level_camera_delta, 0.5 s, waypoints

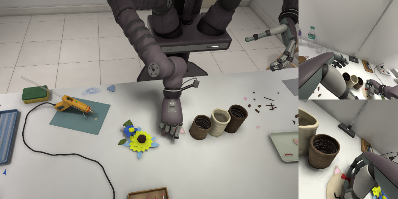R 126 715 444, 0 100 -1, 5 -1 -100, 8, tips 16 24 121, 16 60 122, 6 35 80, -9 32 70, -22 32 63. L 406 444 599, -80 51 -32, -41 -8 91, 114, tips 15 24 137, 21 -109 141, 4 -109 141, -13 -110 136, -28 -111 118. Camera 722, 4 77 64, 100 -5 0

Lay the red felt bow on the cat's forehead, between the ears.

R495463508495528489527t499484506i499520510m500500499r500500500l500500500 L500500500500500500500
